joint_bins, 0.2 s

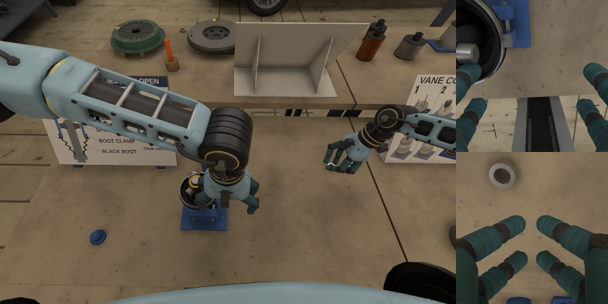R joints 78 74 -107 91 -75 57 11, 438 -369 78, 1 29 -96, -100 4 0, 8, tips 19 -13 130, 19 12 130, -19 12 129, -19 -12 129. L joints 104 13 -105 121 -84 73 6, 294 -19 216, 0 0 -100, -16 -99 0, 87, tips 19 52 131, 19 -51 131, -19 -52 131, -19 52 131. Torso joints 754. Base. Head -4 56. Camera 124 -8 662, 55 -4 -83, -8 -100 0

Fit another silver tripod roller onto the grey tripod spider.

128 127 128 125 125 129 129 30 128 124 129 128 132 129 128 132 129 128 124 129 128 127 128 126 128 128 127 200 128 128 128 128 128 128 128 128 128 128 128 128 128 128 128 128 128 128
